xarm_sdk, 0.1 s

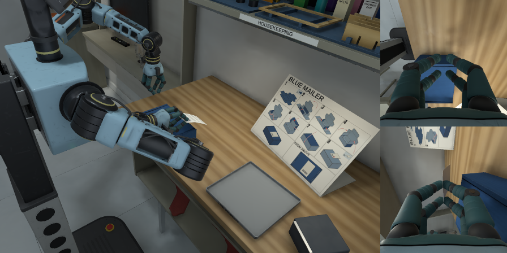R 445 -103 1000, 97 -3 -25, -25 1 -97, 0, tips 19 -7 130, 19 5 131, -19 6 130, -19 -6 131. L 468 145 1004, 0 0 -100, 100 -3 0, 8, tips 18 12 131, 19 -12 131, -19 -12 131, -19 12 131. Base. Camera -96 -806 1642, 51 61 -61, 79 -61 4
right.set_servo_cartesian([444.6, -103.2, 1000.1, -104.3, 0.2, -91.9])
right.set_gripper_position(0)
right.move_thumb(18.6, -6.7, 130.5)
right.move_index(18.6, 4.8, 130.6)
right.move_middle(-18.6, 5.7, 130.2)
right.move_ring(-18.6, -6.3, 130.5)
left.set_servo_cartesian([467.7, 144.8, 1004.2, -179.9, -0.2, 88.2])
left.set_gripper_position(59)
left.move_thumb(18.4, 12.0, 131.3)
left.move_index(18.6, -11.9, 131.2)
left.move_middle(-18.6, -12.3, 131.1)
left.move_ring(-18.6, 12.0, 131.2)
base.move(0.0, 0.0, 0.0)

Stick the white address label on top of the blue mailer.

right.set_servo_cartesian([417.4, -44.5, 1001.8, -110.1, 0.0, -91.4])
right.set_gripper_position(2)
right.move_thumb(18.6, 1.2, 126.7)
right.move_index(18.6, -7.4, 124.1)
right.move_middle(-18.6, -4.2, 125.3)
right.move_ring(-18.6, 5.2, 124.8)
left.set_servo_cartesian([467.6, 144.8, 1004.1, -179.9, -0.2, 88.2])
left.set_gripper_position(61)
left.move_thumb(18.4, 12.5, 130.9)
left.move_index(18.6, -12.6, 131.2)
left.move_middle(-18.6, -12.7, 131.2)
left.move_ring(-18.6, 12.4, 131.4)
base.move(-0.2, 0.0, 0.0)
